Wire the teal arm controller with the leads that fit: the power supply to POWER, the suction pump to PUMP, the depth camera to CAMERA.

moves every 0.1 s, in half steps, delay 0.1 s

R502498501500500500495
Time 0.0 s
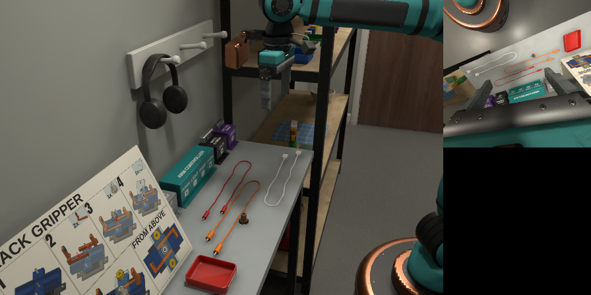C526 R531585483500600500449500414110

R500510513501500503500
R498532533503502504481
R494556558507506513500
R492576579514512521480
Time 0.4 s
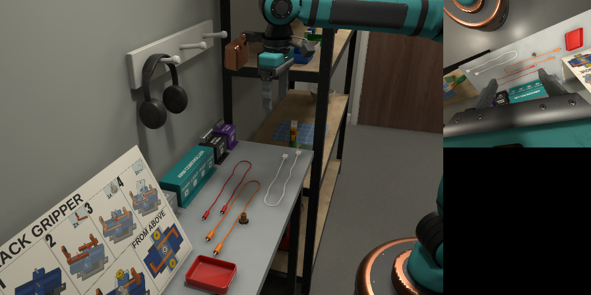C526 R531588486499600501449500414086

R490586592520516531500
R490590596524518535479
R489592598528518537500
R489594598528518537480
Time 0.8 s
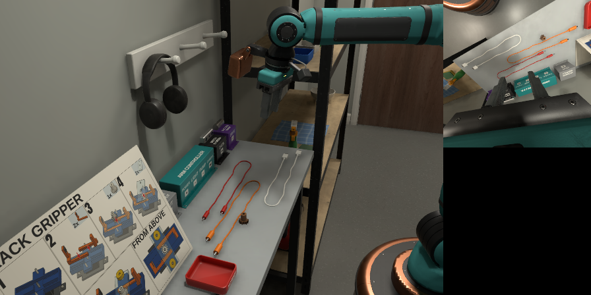C526 R529602500485598511442500419045

R489594598529518536500
R489594598529518536494
R489594598531518535500
R489594598532520533500
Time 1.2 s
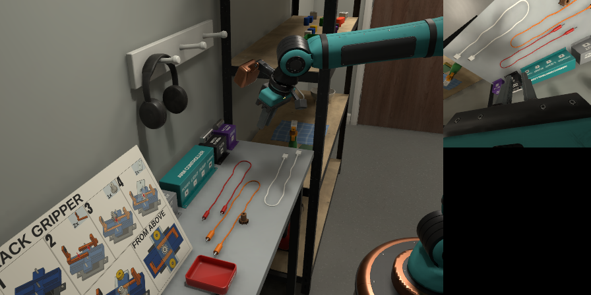C526 R526617515468591528434500425020

R490594596534520534500
R488594595533518531500
R489594594533518531500
R489596594532516528500
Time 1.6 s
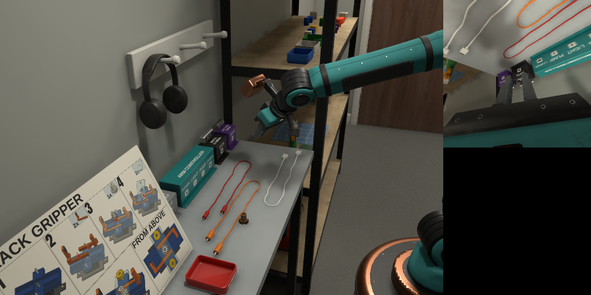C526 R524633531458578547426500433020

R487598593526514523500
R486602590518508514500
R483598579510504507500
R482594565
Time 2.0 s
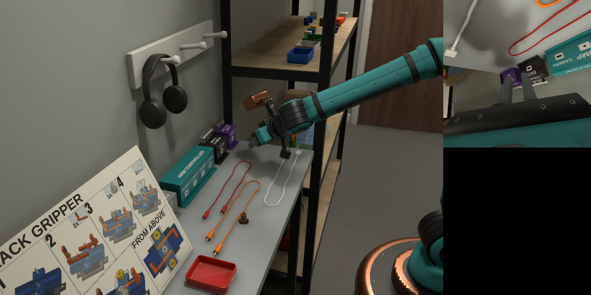C526 R521649546453566559421500438020

R487570543
R492542523
hold
R501502503
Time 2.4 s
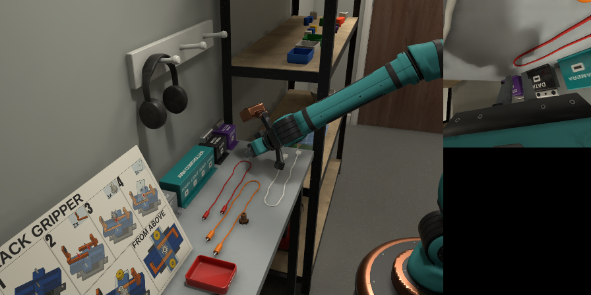C526 R519660553453565560421500438020

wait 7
R503496499
hold
hold
R503496499
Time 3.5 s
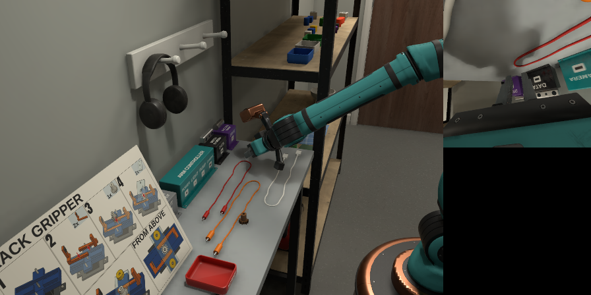C526 R519660553453564560421500438020

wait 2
R497508505
R493518510
R492528511
R494530508
